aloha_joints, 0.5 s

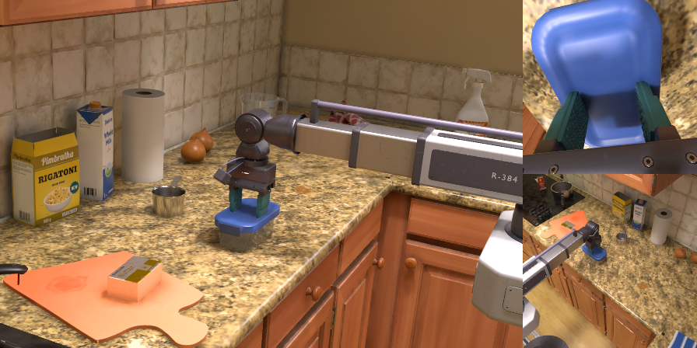R joints -2 108 101 0 -90 93, 656 25 75, 0 0 -100, 100 -1 0, 53. Torso joints 701. Base. Camera 17 1394 649, 39 -87 -31, -90 -43 7
[-0.040, 0.108, 0.101, 0.002, -1.570, 1.618, 0.56, 0.701, 0.000, 0.000, 0.000]

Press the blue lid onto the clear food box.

[-0.041, 0.109, 0.102, 0.001, -1.569, 1.619, 0.46, 0.699, 0.000, 0.000, 0.000]
